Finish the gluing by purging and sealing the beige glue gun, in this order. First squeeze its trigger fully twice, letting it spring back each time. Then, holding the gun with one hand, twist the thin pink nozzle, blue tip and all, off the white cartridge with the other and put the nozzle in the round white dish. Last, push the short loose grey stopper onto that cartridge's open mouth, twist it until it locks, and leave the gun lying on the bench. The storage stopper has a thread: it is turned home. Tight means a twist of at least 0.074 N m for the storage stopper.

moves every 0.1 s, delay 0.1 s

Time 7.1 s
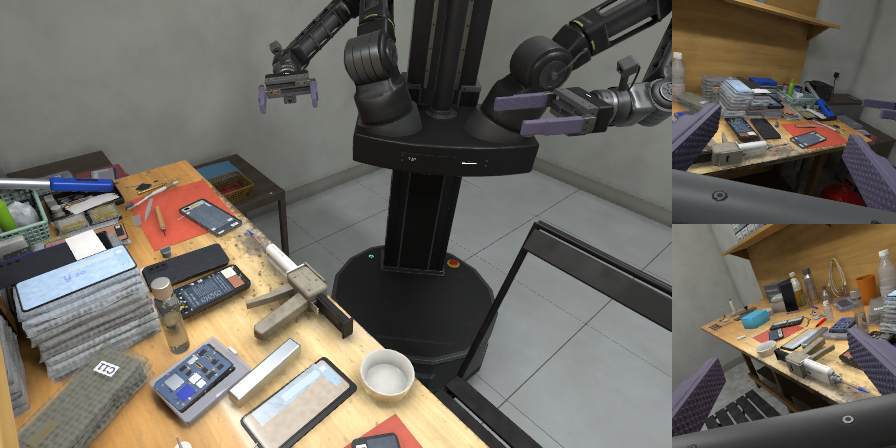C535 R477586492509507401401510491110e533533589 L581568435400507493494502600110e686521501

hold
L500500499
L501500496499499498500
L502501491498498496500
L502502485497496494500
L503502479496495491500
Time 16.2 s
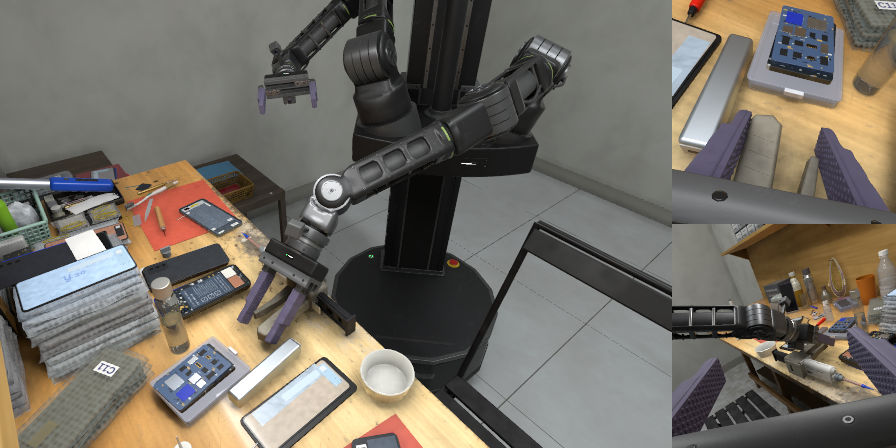C535 R476586492509507401401510491110e533533589 L470642373452564440422500563059e576571445

hold
hold
hold
hold
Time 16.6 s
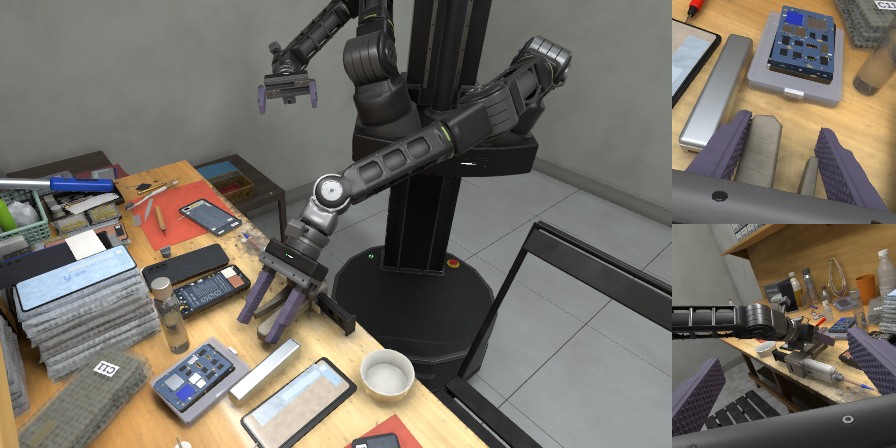C535 R476586492509507401401510491110e533533589 L470642373452564440422500563058e576571445

hold
hold
hold
hold
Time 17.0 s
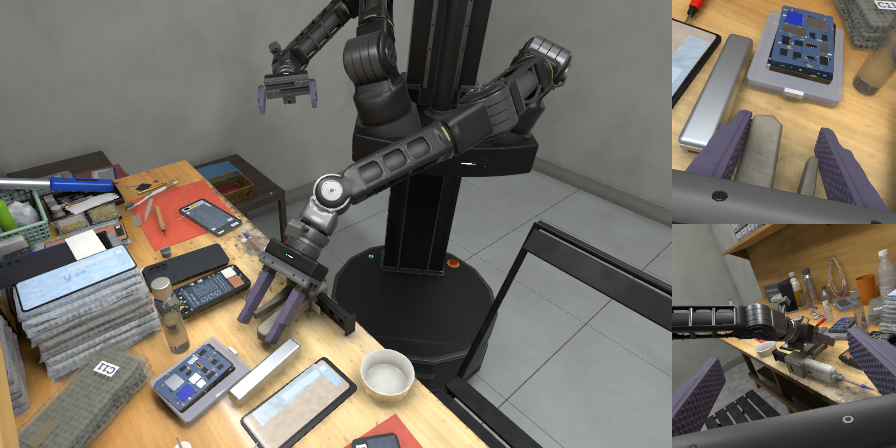C535 R476586492509507401401510491110e533533589 L470642373452564440422500563058e576571445

hold
hold
hold
hold
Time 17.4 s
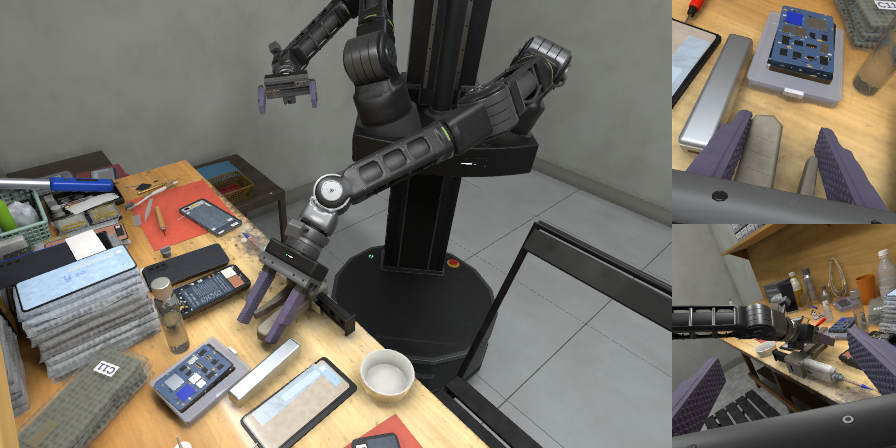C535 R476586492509507401401510491110e533533589 L470642373452564440422500563058e576571445

hold
hold
hold
L501499500500500500490
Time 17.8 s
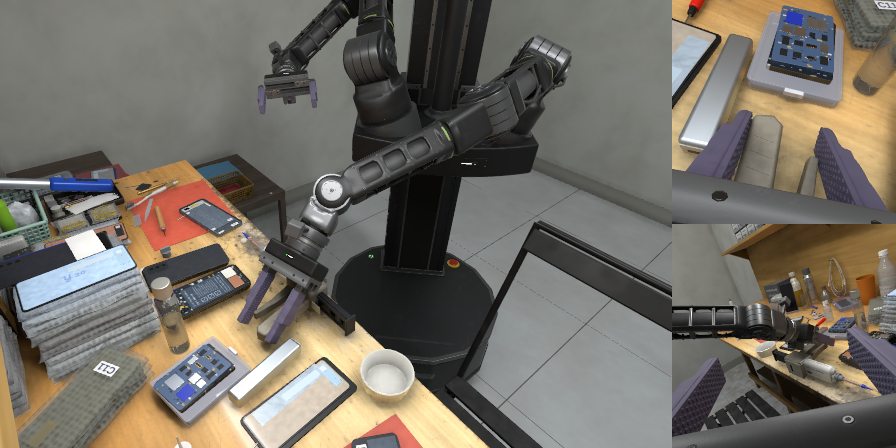C535 R476586492509507401401510491110e533533589 L470642373452564440422500563058e576571445

hold
hold
hold
L501499500500500500490
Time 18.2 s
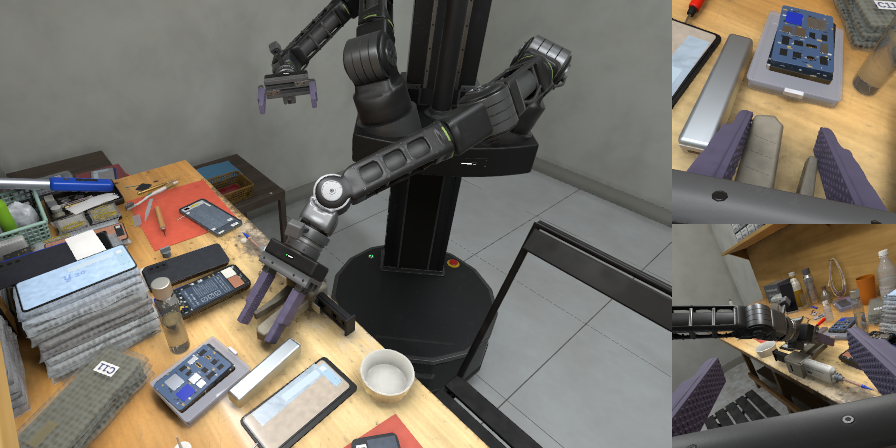C535 R476586492509507401401510491110e533533589 L470642373452564441422500563056e576571445

L501499500500500500490
L501499500500500500490
hold
hold
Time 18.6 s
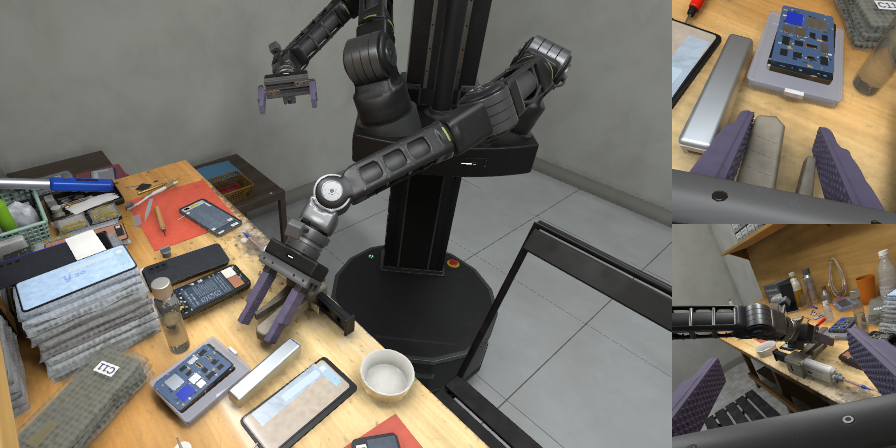C535 R476586492509507401401510491110e533533589 L470642372452564441423500563054e576571445

hold
hold
hold
hold
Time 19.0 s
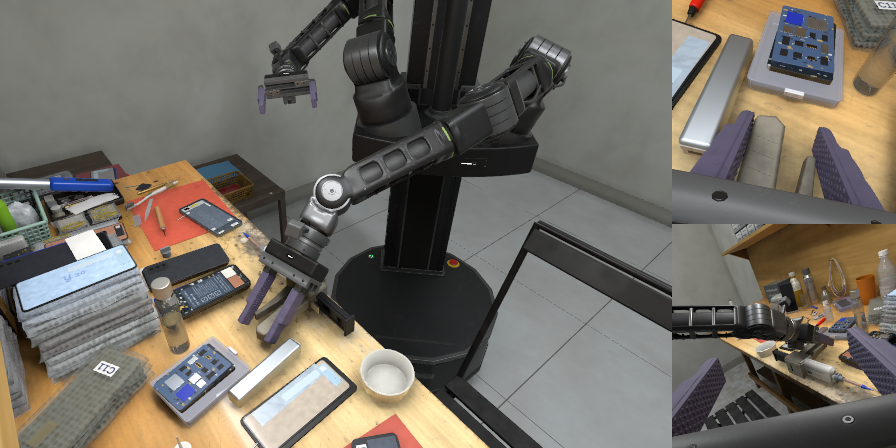C535 R476586492509507401401510491110e533533589 L470642372452564441423500563054e576571445

hold
hold
hold
hold
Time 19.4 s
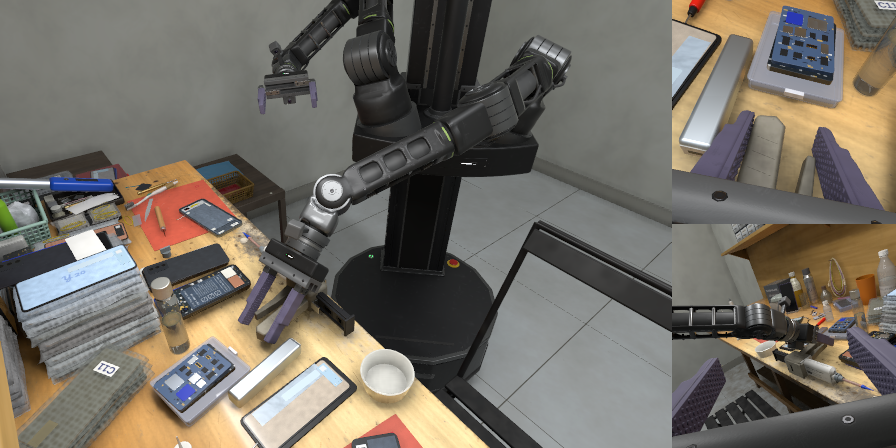C535 R476586492509507401401510491110e533533589 L470642372452564441423500563054e576571445

hold
hold
hold
hold
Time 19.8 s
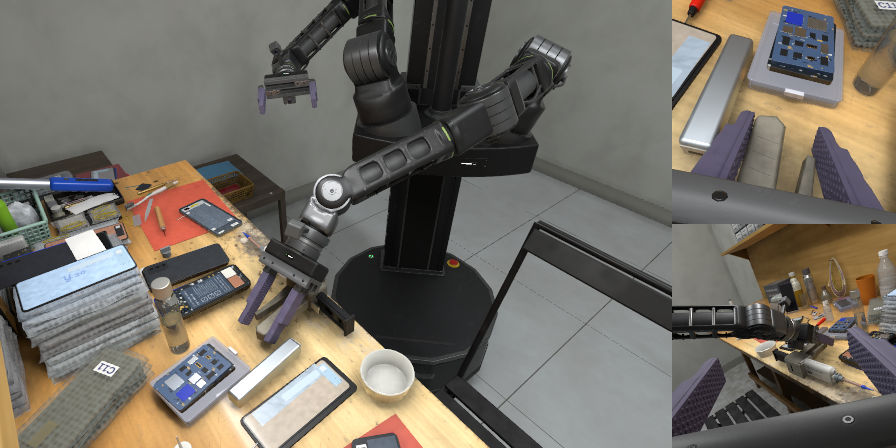C535 R476586492509507401401510491110e533533589 L470642372452564441423500563054e576571445

hold
hold
hold
hold
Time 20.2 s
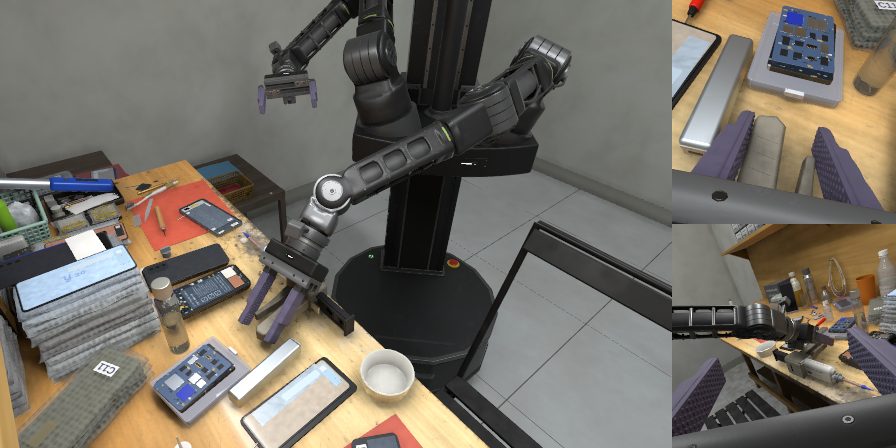C535 R476586492509507401401510491110e533533589 L470642372452564441423500563053e576571445

hold
L500499501500499500490
hold
hold
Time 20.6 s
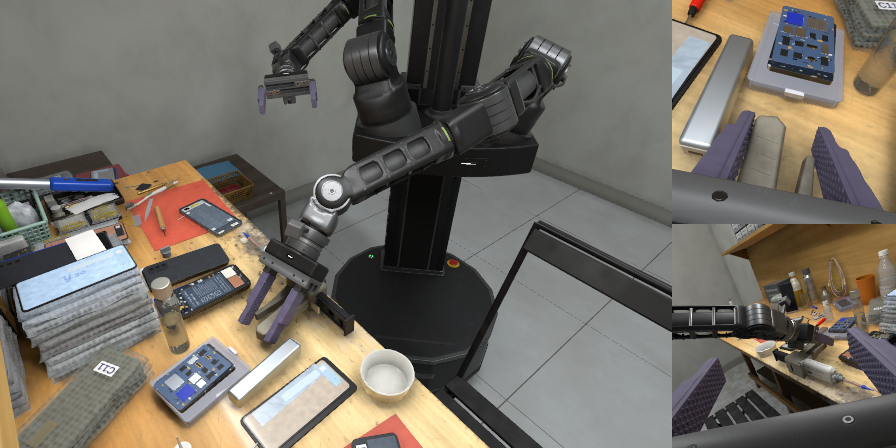C535 R476586492509507401401510491110e533533589 L469642372452564440422500563053e576571446

hold
L502499500500500500490
L502499500500500500490
L501499500500500500490
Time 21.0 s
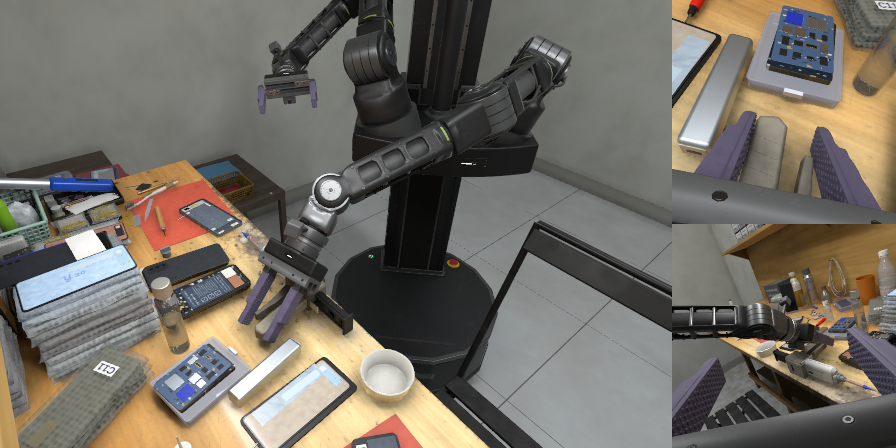C535 R476586492509507401401510491110e533533589 L469642373452565440422500563051e575571446

hold
hold
hold
hold
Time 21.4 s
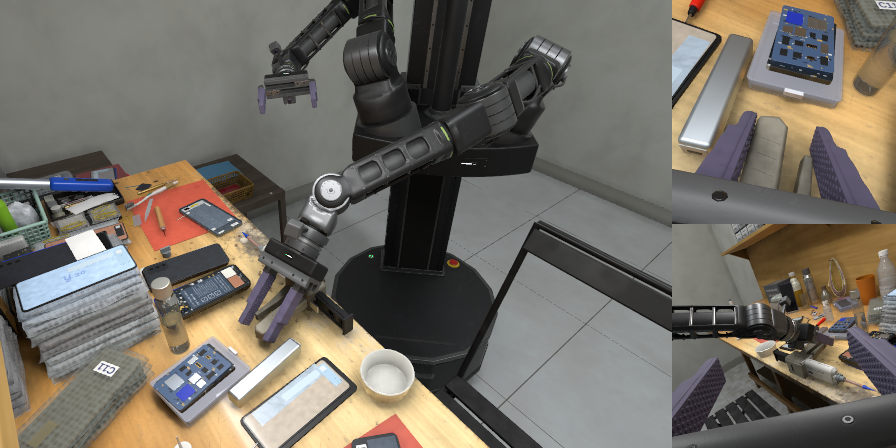C535 R476586492509507401401510491110e533533589 L469642373452565440422501563050e575571446

hold
hold
hold
hold
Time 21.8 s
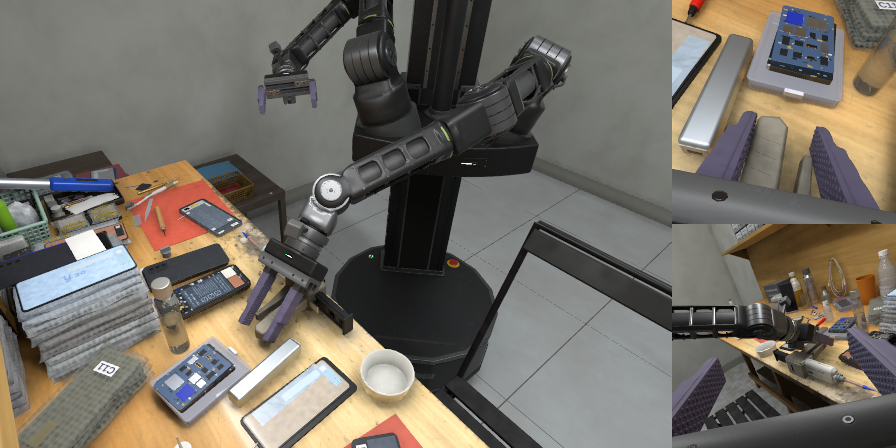C535 R476586492509507401401510491110e533533589 L469642373452565440422501563050e575571446

hold
hold
hold
hold
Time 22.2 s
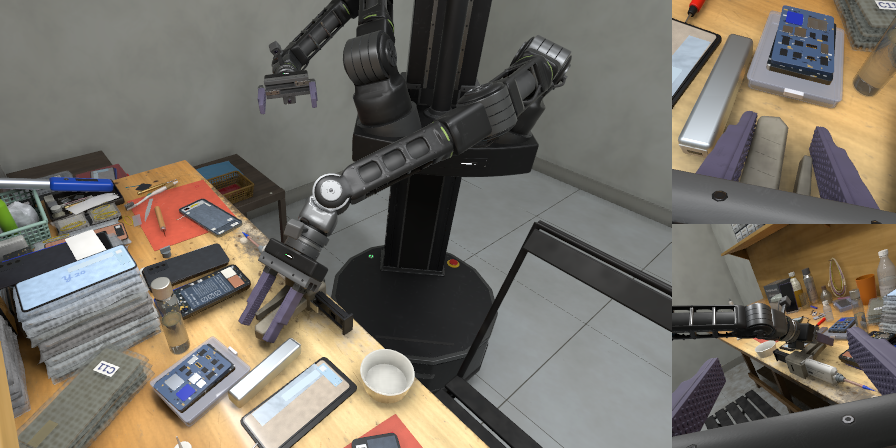C535 R476586492509507401401510491110e533533589 L469642373452565440422501563049e576571446

hold
hold
hold
hold
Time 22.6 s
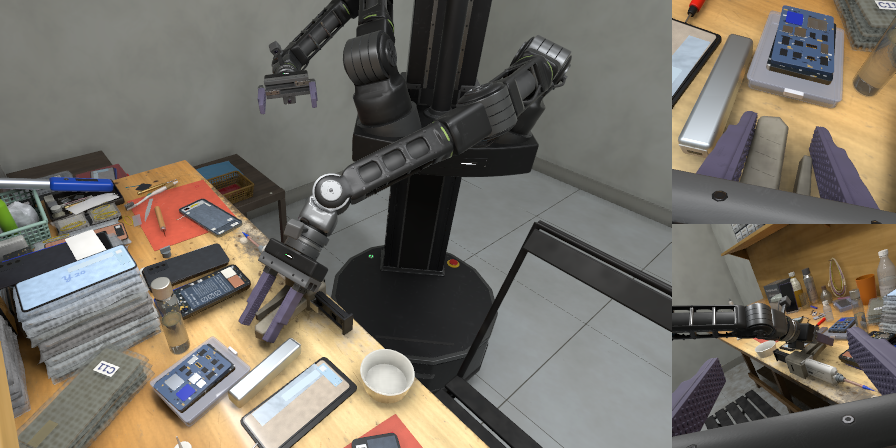C535 R476586492509507401401510491110e533533589 L469642373452565440422501563049e576571446

hold
hold
hold
hold
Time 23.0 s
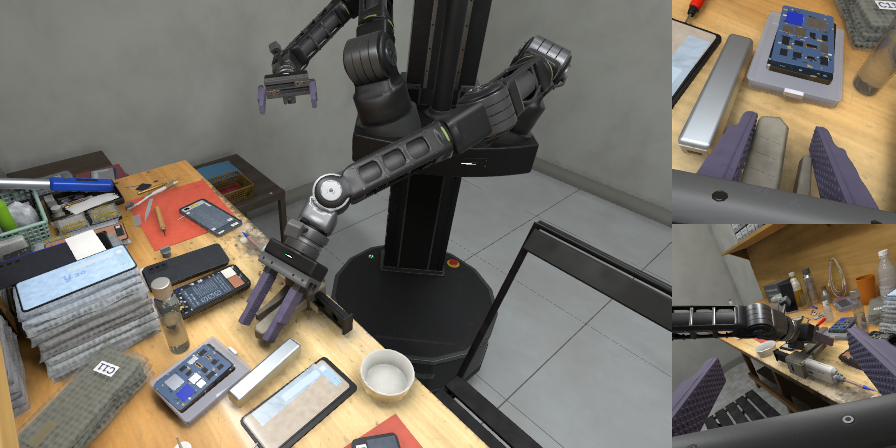C535 R476586492509507401401510491110e533533589 L469642373452565440422500563049e576571446

hold
L501499500500500501490
hold
L501499500499500500500
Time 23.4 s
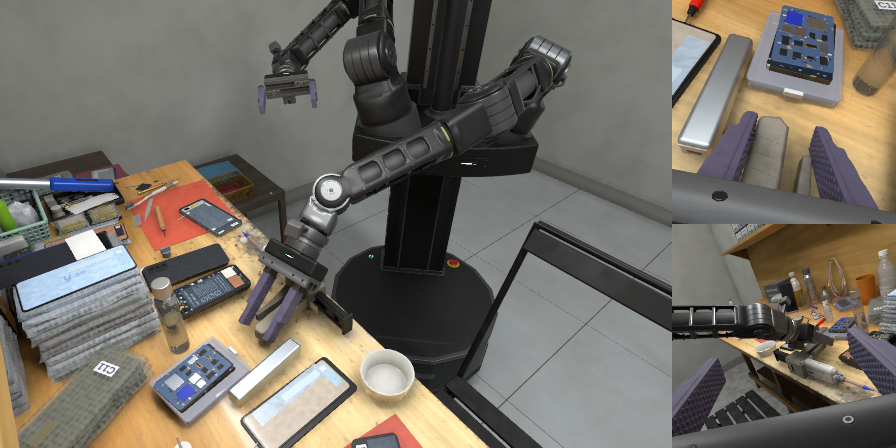C535 R476586492509507401401510491110e533533589 L469642373452564441422500563049e576571446

hold
L501499501500500500490
L501500500500500500490
L501499500500500500490
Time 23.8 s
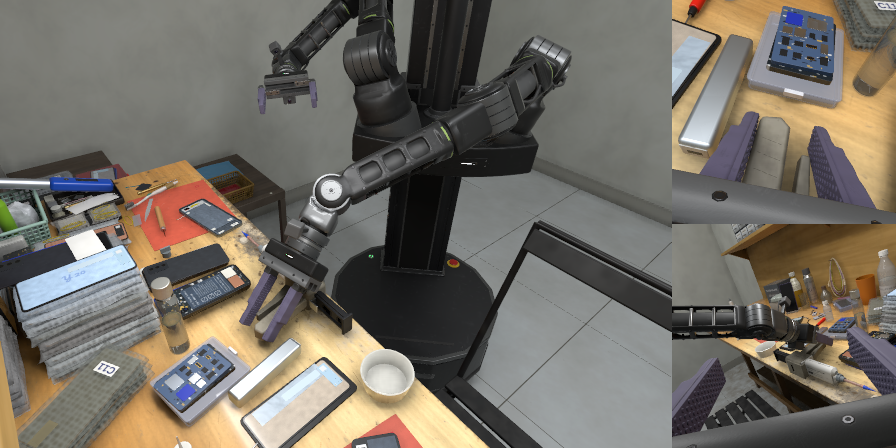C535 R476586492509507401401510491110e533533589 L469642373452564440422500563046e576571445

hold
hold
hold
hold
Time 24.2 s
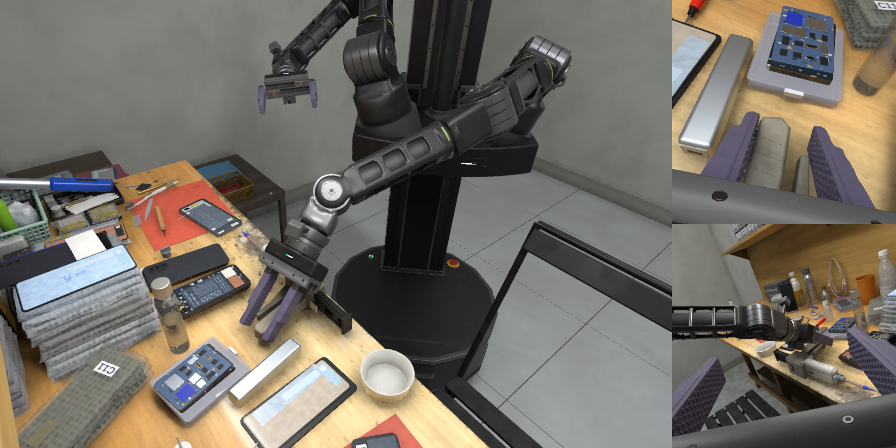C535 R476586492509507401401510491110e533533589 L469642373452564440422500563045e576571445

hold
hold
hold
hold
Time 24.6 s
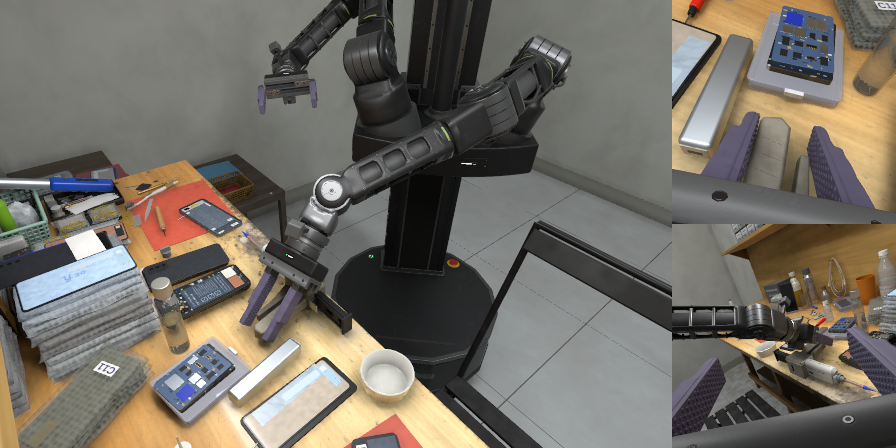C535 R476586492509507401401510491110e533533589 L469642373452564440422500563045e576571445

hold
hold
hold
hold
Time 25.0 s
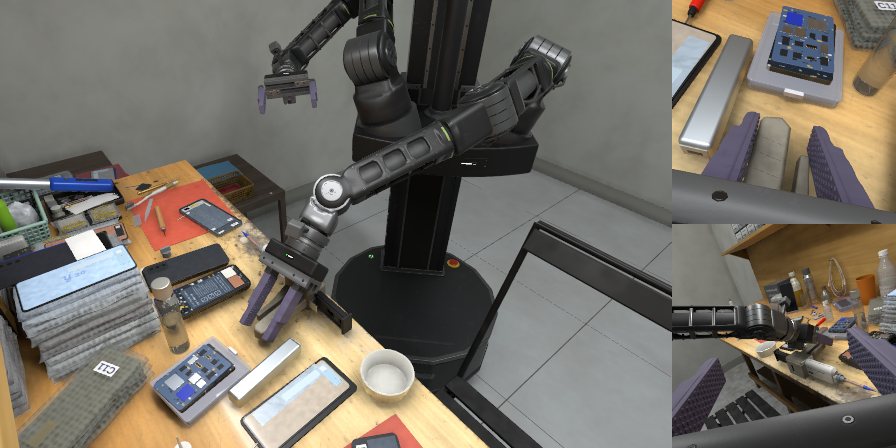C535 R476586492509507401401510491110e533533589 L469642373452564440422500563045e576571445

hold
hold
hold
hold
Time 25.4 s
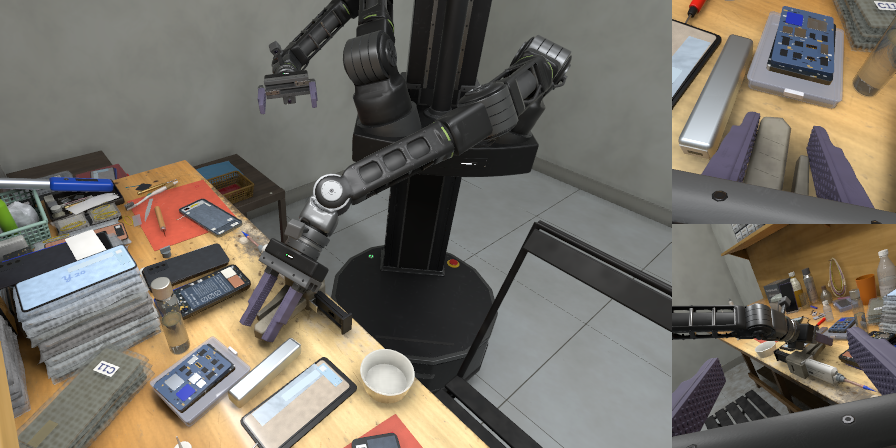C535 R476586492509507401401510491110e533533589 L469642372452564440422500563045e576571445

hold
hold
hold
hold
